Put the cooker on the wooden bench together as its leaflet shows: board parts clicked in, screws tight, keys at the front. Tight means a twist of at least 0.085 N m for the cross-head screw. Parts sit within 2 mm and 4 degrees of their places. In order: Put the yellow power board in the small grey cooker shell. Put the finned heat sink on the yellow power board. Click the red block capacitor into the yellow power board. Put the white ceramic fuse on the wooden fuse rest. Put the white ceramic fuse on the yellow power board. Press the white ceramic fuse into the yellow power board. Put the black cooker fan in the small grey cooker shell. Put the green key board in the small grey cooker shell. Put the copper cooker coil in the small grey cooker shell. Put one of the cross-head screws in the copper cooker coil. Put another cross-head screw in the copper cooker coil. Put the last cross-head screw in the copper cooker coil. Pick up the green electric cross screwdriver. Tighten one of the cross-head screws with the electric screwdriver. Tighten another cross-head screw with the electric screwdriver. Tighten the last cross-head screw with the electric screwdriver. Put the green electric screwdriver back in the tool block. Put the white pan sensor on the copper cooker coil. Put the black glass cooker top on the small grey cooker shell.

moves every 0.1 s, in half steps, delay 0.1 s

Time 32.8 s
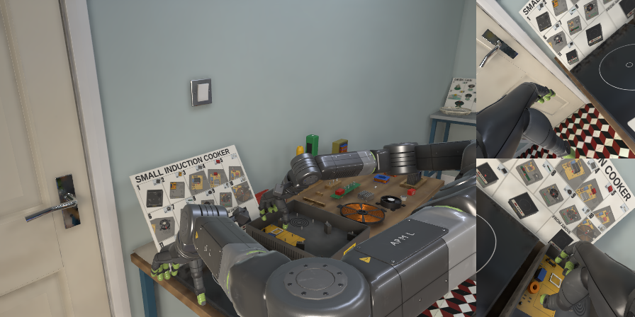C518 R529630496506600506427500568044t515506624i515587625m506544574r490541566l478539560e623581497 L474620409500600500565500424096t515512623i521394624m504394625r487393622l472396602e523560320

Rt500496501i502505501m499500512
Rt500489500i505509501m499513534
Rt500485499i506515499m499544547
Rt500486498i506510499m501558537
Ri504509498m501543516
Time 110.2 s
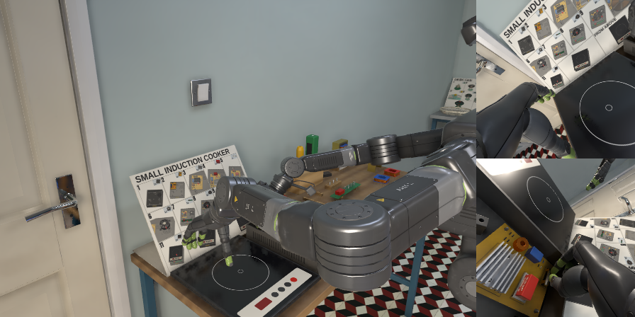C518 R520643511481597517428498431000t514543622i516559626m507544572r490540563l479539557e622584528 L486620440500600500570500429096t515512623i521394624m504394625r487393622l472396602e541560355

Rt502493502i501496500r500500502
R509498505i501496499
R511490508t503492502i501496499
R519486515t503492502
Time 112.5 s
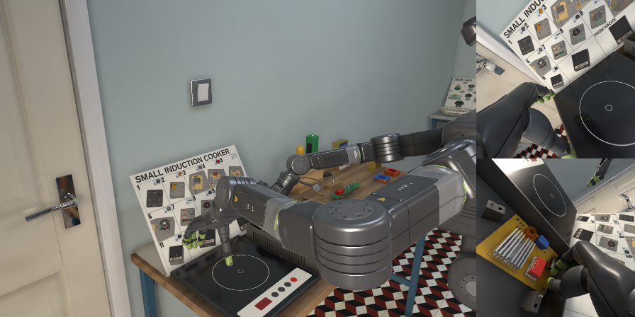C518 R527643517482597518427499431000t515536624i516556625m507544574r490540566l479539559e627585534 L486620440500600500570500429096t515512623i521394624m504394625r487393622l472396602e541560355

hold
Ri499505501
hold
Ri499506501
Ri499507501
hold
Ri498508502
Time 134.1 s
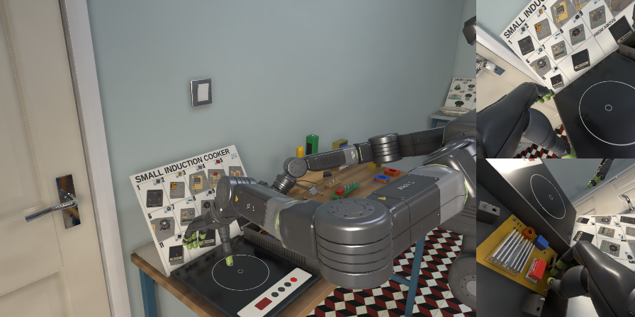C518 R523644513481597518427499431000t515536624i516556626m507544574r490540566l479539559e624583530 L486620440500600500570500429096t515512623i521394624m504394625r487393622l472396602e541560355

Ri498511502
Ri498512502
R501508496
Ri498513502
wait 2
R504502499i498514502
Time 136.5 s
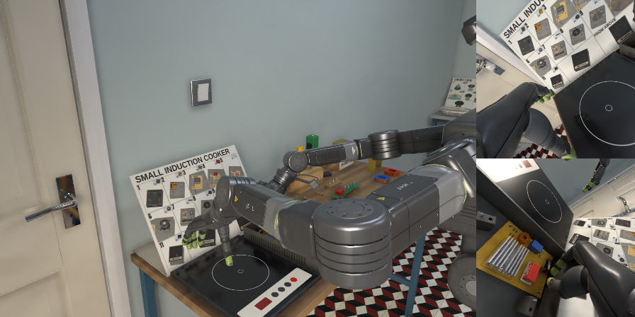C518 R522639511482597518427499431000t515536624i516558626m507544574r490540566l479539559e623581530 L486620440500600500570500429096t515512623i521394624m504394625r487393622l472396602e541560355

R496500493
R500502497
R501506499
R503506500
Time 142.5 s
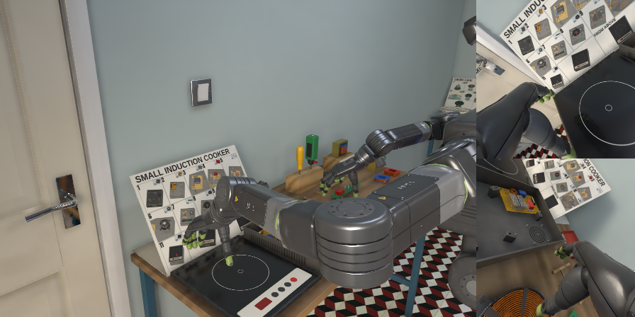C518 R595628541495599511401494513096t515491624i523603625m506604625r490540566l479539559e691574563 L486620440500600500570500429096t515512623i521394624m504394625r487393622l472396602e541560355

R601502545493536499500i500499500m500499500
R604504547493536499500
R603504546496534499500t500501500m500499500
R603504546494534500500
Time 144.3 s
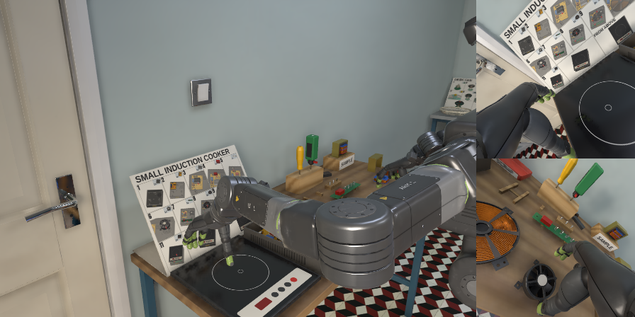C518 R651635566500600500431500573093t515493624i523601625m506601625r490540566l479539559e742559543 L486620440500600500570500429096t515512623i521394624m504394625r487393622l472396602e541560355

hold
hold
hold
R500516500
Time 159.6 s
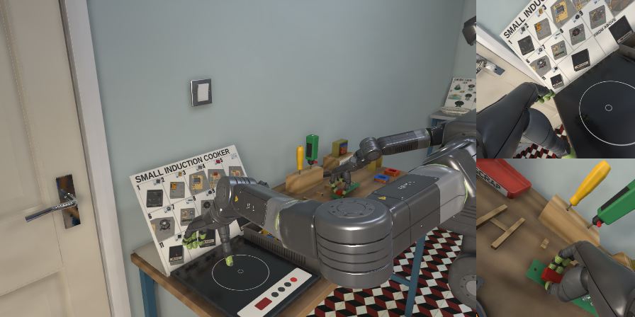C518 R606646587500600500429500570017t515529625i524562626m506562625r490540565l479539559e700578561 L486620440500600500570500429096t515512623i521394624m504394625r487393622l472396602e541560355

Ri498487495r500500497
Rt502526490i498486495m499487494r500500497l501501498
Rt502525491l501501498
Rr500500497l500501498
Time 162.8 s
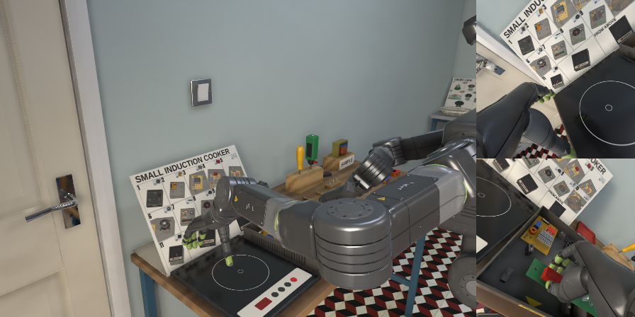C518 R569628482500600500426500567016t515530624i524561626m506562626r490542556l478541551e630588535 L486620440500600500570500429096t515512623i521394624m504394625r487393622l472396602e541560355

R488536463
R498540490e497512489
R501522501
hold
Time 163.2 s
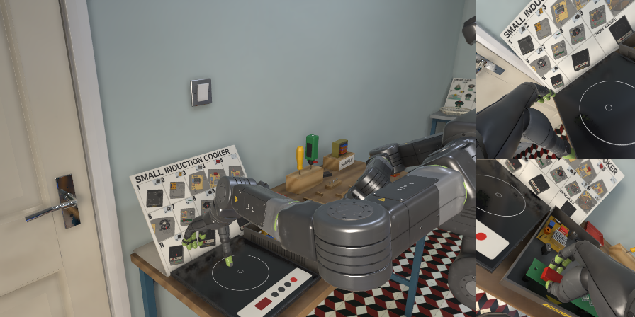C518 R567635475500600500426500567016t515530624i524561626m506562626r490542556l478541551e625592527 L486620440500600500570500429096t515512623i521394624m504394625r487393622l472396602e541560355

hold
hold
R503500500
R503504500503498500500
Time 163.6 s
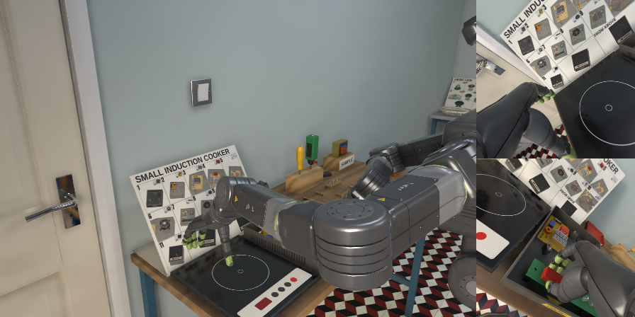C518 R567635475500600500426500567016t515530624i524561626m506562626r490542556l478541551e625592527 L486620440500600500570500429096t515512623i521394624m504394625r487393622l472396602e541560355

R503508500
R503508500503498500500
R503510500503500500500
R503510500503500500500
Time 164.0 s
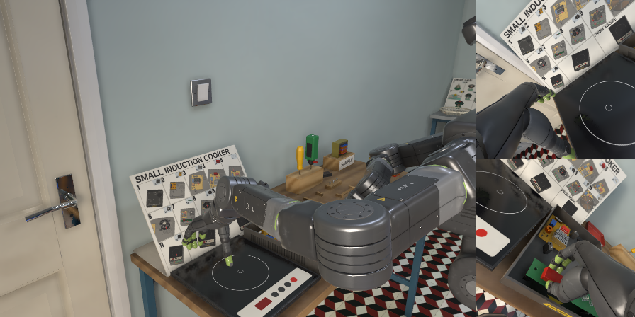C518 R567637475500600502425499566016t515530624i524561626m506562626r490542556l478541551e625592526 L486620440500600500570500429096t515512623i521394624m504394625r487393622l472396602e541560355

R503510500
R503510500e504512493
R501510501e505520491
R501508501e507522490
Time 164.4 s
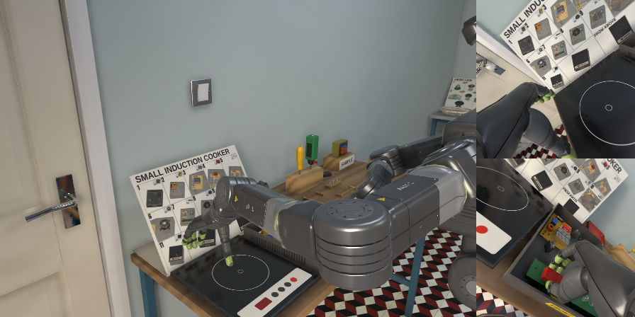C518 R567639474501600503425499566016t515530624i524561626m506562626r490542556l478541551e626594526 L486620440500600500570500429096t515512623i521394624m504394625r487393622l472396602e541560355

R501510501e505520491
R501508501
R501508501
R501498501
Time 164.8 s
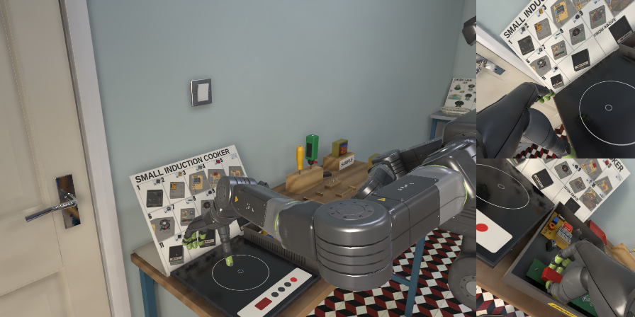C518 R567641475500600503425498566016t515530624i524561625m506562625r490542556l478541551e627597525 L486620440500600500570500429096t515512623i521394624m504394625r487393622l472396602e541560355

hold
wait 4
Rt502517495i498491497m500491496
Rt500504499i500498499m500498499
Rt500499500i500501500m500501500
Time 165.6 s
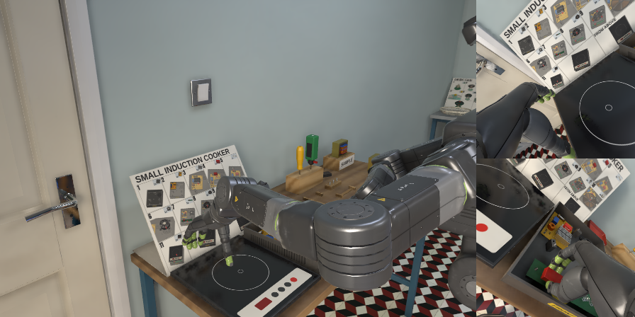C518 R567641475500600503425498566018t515529625i524562625m506562626r490542556l478541551e627597525 L486620440500600500570500429096t515512623i521394624m504394625r487393622l472396602e541560355

Rt500499500i500502500m500502500
Rt500499500i500502500m500502500
Rt500498500i500502500m500502500
Rt500496500i500505500m500504500r500499502l500499501
Ri500504500r501497503l501497503
Rt500499500r500498506l501498505
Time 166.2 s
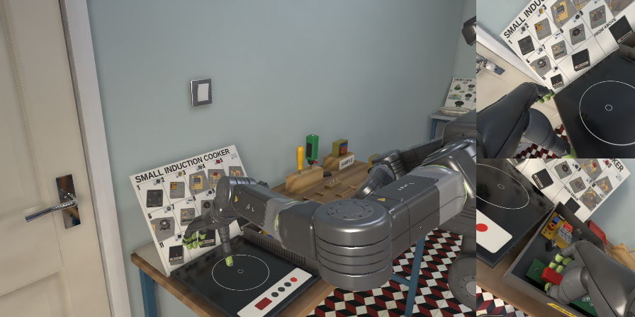C518 R567641475500600503425498566026t515525625i524566625m506566626r490542557l478541552e627597525 L486620440500600500570500429096t515512623i521394624m504394625r487393622l472396602e541560355

Rr500499504l501499503
R503492500t500501500r500500503l500500502
R503474500r500500502l500500502
R503454500r500500502
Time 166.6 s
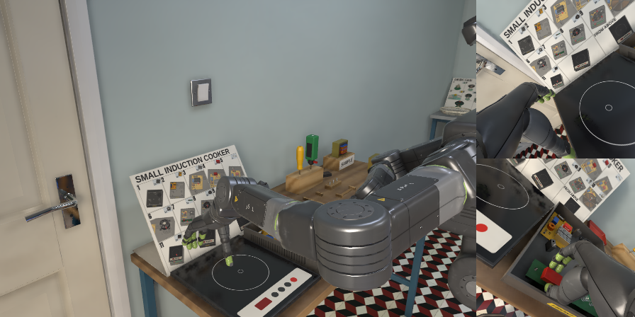C518 R567640475501600503425499567027t515525625i524568625m506568626r490540562l478539556e627597525 L486620440500600500570500429096t515512623i521394624m504394625r487393622l472396602e541560355

R501446501r500500502
R501452501r500500502l501500502
R501470501r500500502
Rr500500502
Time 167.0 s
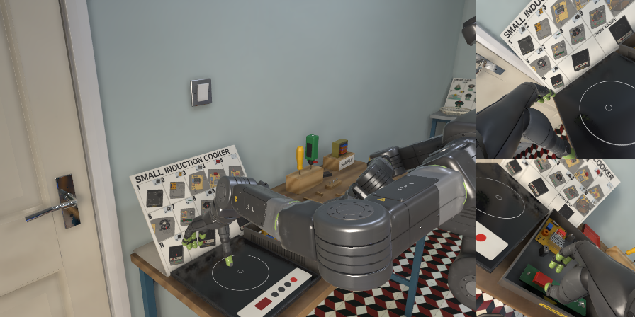C518 R567630475500600503425498566027t515526625i524568625m506568626r490540565l479539558e625594525 L486620440500600500570500429096t515512623i521394624m504394625r487393622l472396602e541560355

Rl500500501
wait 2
Rt500494501i499508502m500495497
Rt500482502i497521502m499482482
Rt500470500i495528500m499478466
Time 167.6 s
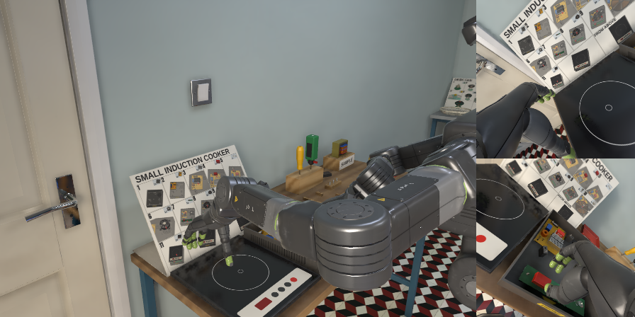C518 R567630475500600503425498567030t515523625i523573627m506564624r490540566l479539559e625594525 L486620440500600500570500429096t515512623i521394624m504394625r487393622l472396602e541560355

Rt501470498i493528497m501482459
Rt500478496i494518496m501495471
Rm501498486
Rm500499494
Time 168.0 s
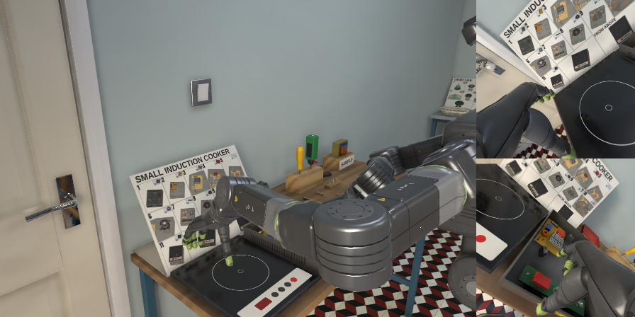C518 R567630475500600503425498567070t515489623i516605624m506544579r490540566l479539559e625594525 L486620440500600500570500429096t515512623i521394624m504394625r487393622l472396602e541560355

Rm500500495
hold
hold
R507480507500498500500t500503501i500498501e493472513
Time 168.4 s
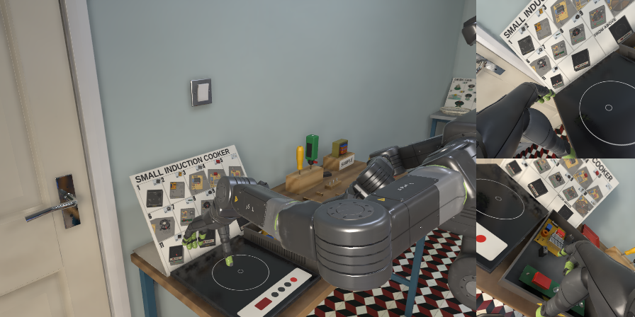C518 R567630475500600503425498566072t515487623i515605624m506544574r490540566l479539559e625594525 L486620440500600500570500429096t515512623i521394624m504394625r487393622l472396602e541560355

R516464521500496500500t500505502i500496502e498452531
R535472550500490500500e522444563
R554492574499484499500t500506501i499495501e557454588
R567504589499482499500t500505501i500496501e582468596
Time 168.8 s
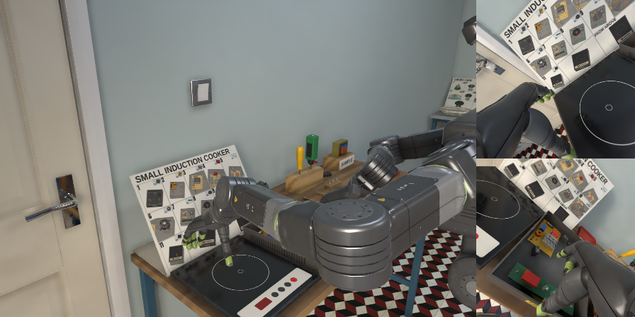C518 R573626483500600503421498561064t515493624i515600625m506544574r490540566l479539559e630584537 L486620440500600500570500429096t515512623i521394624m504394625r487393622l472396602e541560355

R568504591499482499500t500511502i500489502m500500498r500501498l500501498e599478590
R568506591499482499500t500502500i500496500m500499500r500501500l501500500e612482580
R567504589499482501500t500504499i500495499m500500501r500500501l500500501e623480571
R565506588499482501500t500504498i500496496e630478561
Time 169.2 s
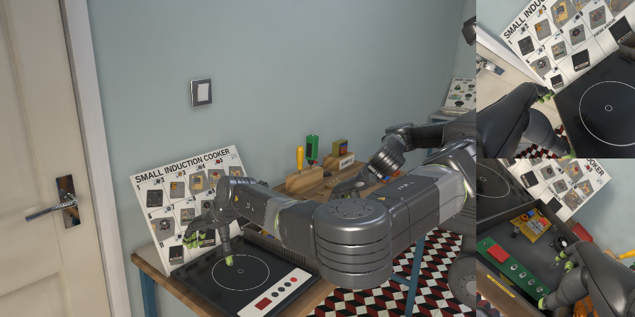C518 R585627500500600502415499552053t515500626i515593626m506543573r490541565l479539559e646581551 L486620440500600500570500429096t515512623i521394624m504394625r487393622l472396602e541560355

R567506589499482499500t500507494i500497498e638474550
R568504591499482499500t500508492i500495493e644470535
R568504591499482499500t500506490i500495492e648468523
R567506589499482501500e644466509
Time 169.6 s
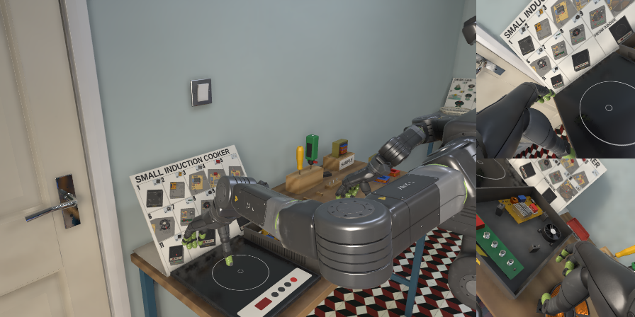C518 R599628521500600501408500539040t515509617i515585619m506544574r490540566l478539560e682574563 L486620440500600500570500429096t515512623i521394624m504394625r487393622l472396602e541560355

R565504588499482501500t500505491i500495490
R564506589499482499500t501507492
R560510582499484499500i501496493
R541528556499490501500t501504497i501495497
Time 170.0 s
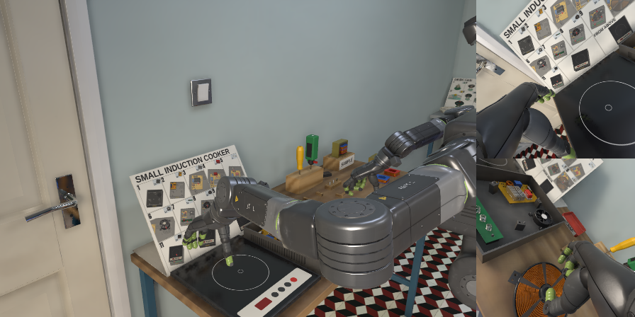C518 R610629537501600501404500528031t516516608i515580609m506544574r490540566l478539560e702568563 L486620440500600500570500429096t515512623i521394624m504394625r487393622l472396602e541560355

R523542528500494500500t500503499m500500499r500500499l501500499
R507532510t500507499i501492498m500500497r500500497l501500497
R500512503t500501500i500499500m500499500r500500499l501500500
Rt500499500r500500501l500500501
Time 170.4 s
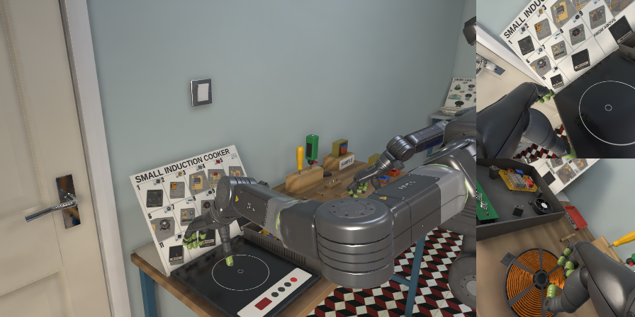C518 R614636542501600500403500525021t516522606i517572607m506544573r490540564l479539558e711568560 L486620440500600500570500429096t515512623i521394624m504394625r487393622l472396602e541560355

Rm500500502
R503502500t500498500
R503514500499500501500i500501500
R501530501499502501500
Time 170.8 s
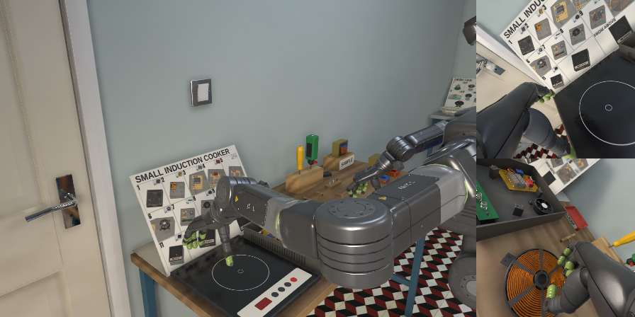C518 R614636542500600500403500525025t516519606i516575607m506544575r490540566l479539560e711569560 L486620440500600500570500429096t515512623i521394624m504394625r487393622l472396602e541560355

R500544500
R500548500
R500540500
R501530501e492510500
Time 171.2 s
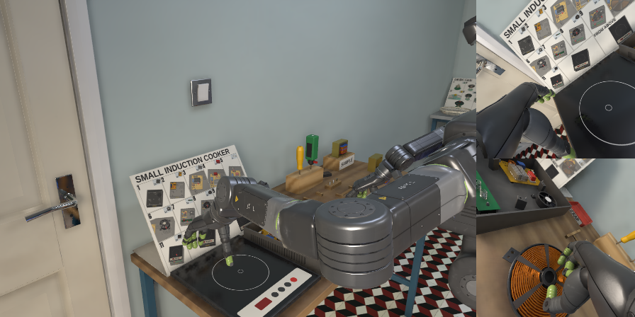C518 R614645542500600500403500525026t516518606i516576607m506544575r490540566l479539560e710572560 L486620440500600500570500429096t515512623i521394624m504394625r487393622l472396602e541560355

R501516501e496502501
R501506501
hold
hold
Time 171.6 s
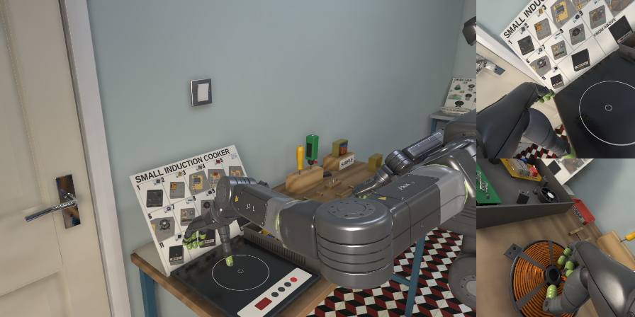C518 R614648542500600500403500525026t516518606i516576607m506544575r490540566l479539560e709574560 L486620440500600500570500429096t515512623i521394624m504394625r487393622l472396602e541560355

hold
hold
hold
R501498501
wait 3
R501500501
R501502501
R501504501
hold
R501502501t500504500i500495500
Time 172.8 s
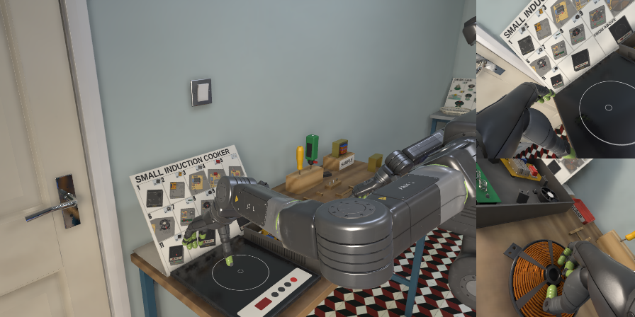C518 R614649542500600500403500525026t516518606i516575607m506544575r490540566l479539560e709574560 L486620440500600500570500429096t515512623i521394624m504394625r487393622l472396602e541560355

hold
R501502501
Rt501502500i501496501
Ri501496501
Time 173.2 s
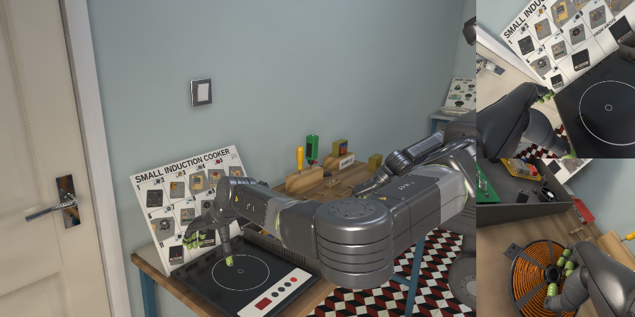C518 R614649542500600500403500525020t516522606i517571607m506544575r490540566l479539560e709574560 L486620440500600500570500429096t515512623i521394624m504394625r487393622l472396602e541560355

R501504501t501500500i500496501
Rt500496500
R503502500t500504499i500496499m500500499r500500499l500500499
Rt500510498i501492497m500500497r500500497l500500497
Rt501515496i502488495l501500497
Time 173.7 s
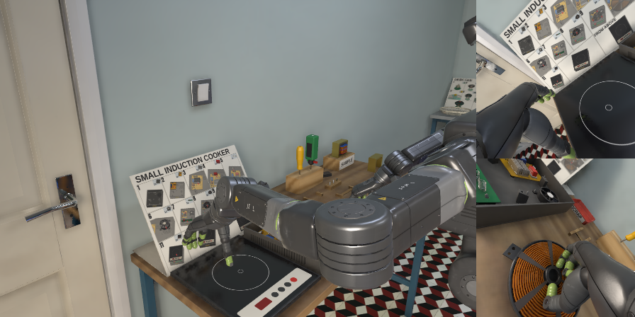C518 R614649542500600500403500525019t517521606i517567607m506544574r490540566l479539560e709574560 L486620440500600500570500429096t515512623i521394624m504394625r487393622l472396602e541560355

Rm500500497r500500497
Rt501515495i503485494m500500497r500500497l501501497
Rm500500497
Rm500500497r500500497
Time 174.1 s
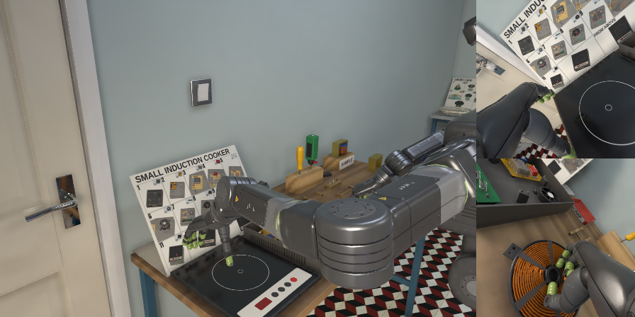C518 R614649542500600500403500525017t517523607i517568608m506544570r490540562l479540555e709574560 L486620440500600500570500429096t515512623i521394624m504394625r487393622l472396602e541560355

Ri502485493m500500497r500500497l500500498
R501492499
R501470499m500500497r500501497l500500498
R499440501t500513495i502487494m500500497l500501498
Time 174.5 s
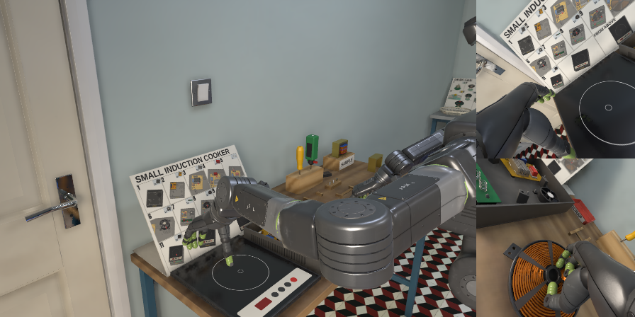C518 R615648542500600500403500525017t517523608i517567608m506544567r490540559l479540553e709573560 L486620440500600500570500429096t515512623i521394624m504394625r487393622l472396602e541560355

R494412500t501514494i503486494
R479410488t501515493i503486493m500501498r499501499
R451426473500498500500l500501499
R428454459r499501499e414494523
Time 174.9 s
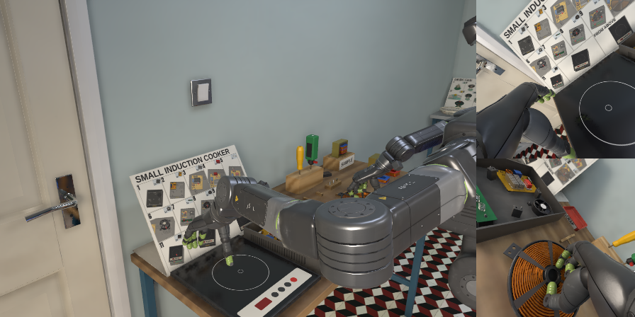C518 R613634542500600500403500526017t518523608i518567608m506544564r490541557l479541551e710568561 L486620440500600500570500429096t515512623i521394624m504394625r487393622l472396602e541560355

R414478454500498500500e391504520
R409492451500498500500e384512514
R408496448e387518505
R408494448499498501500e385514495
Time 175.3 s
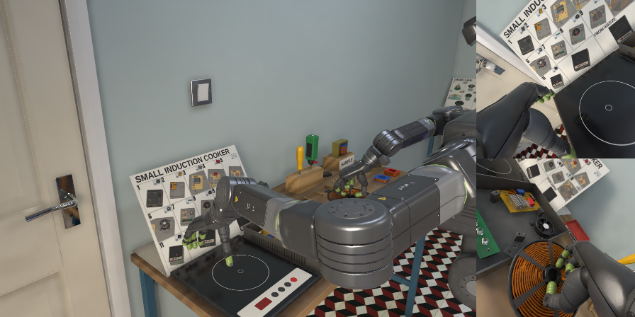C518 R597628532500600500403500524017t518524607i518568608m506545563r490542556l478542551e689569564 L486620440500600500570500429096t515512623i521394624m504394625r487393622l472396602e541560355

R411496448e389512488
R414498451501496501500e396510481
R411496451e396508472
R410496449e399506467
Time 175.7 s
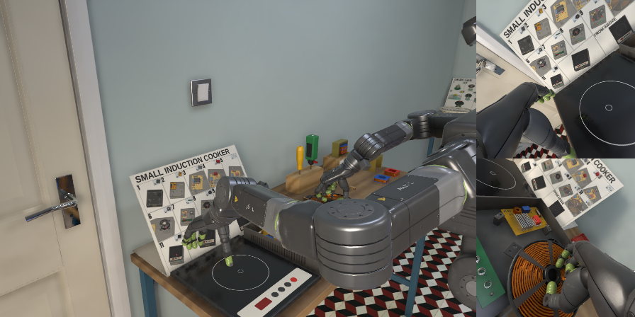C518 R578628521500600500403500522017t518524607i518568608m506545563r490542556l478542551e667572562 L486620440500600500570500429096t515512623i521394624m504394625r487393622l472396602e541560355

R413496449499498501500e403506462
R417502451e412508459
R426514456e423514456
R446530467501498501500e446520461
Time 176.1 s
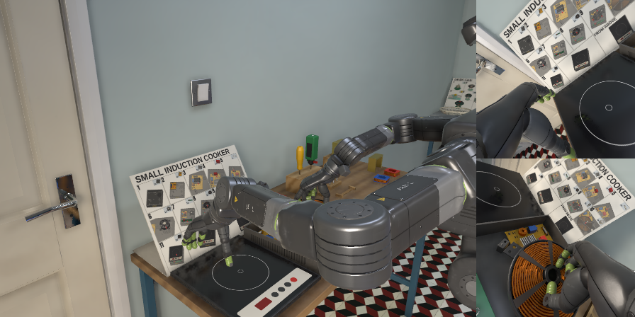C518 R559629511500600500402500521017t518524607i518568608m506545563r490542556l478542551e647573554 L486620440500600500570500429096t515512623i521394624m504394625r487393622l472396602e541560355

R476542485e475526476
R497538497e496524490
R504520501499500501500e503514497
Re500502500
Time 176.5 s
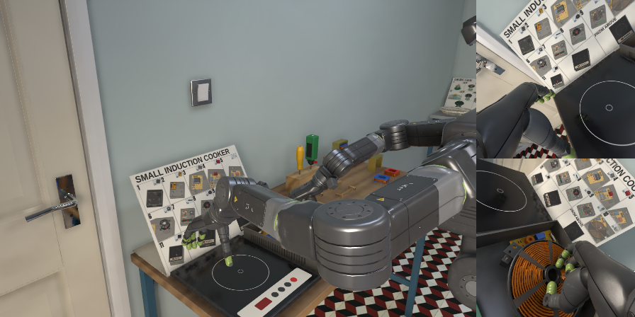C518 R552636506500600500402500520017t518524607i518568608m506545563r490542556l478542551e640578548 L486620440500600500570500429096t515512623i521394624m504394625r487393622l472396602e541560355

Rt499515494r500501500
hold
R503498500
R506502500500496500500
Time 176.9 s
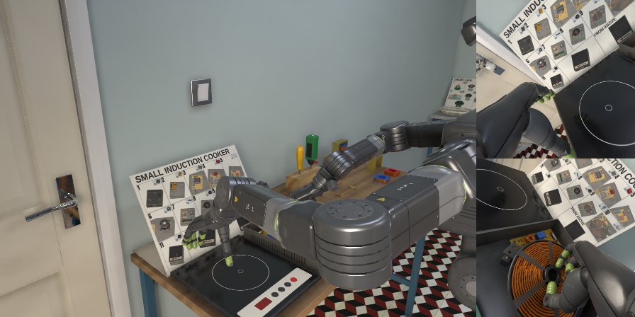C518 R552637506500600500402500520017t518524608i518568608m506545563r490542556l478542551e640578548 L486620440500600500570500429096t515512623i521394624m504394625r487393622l472396602e541560355

R506506500
R504508501503496500500
R503508500
R503508500
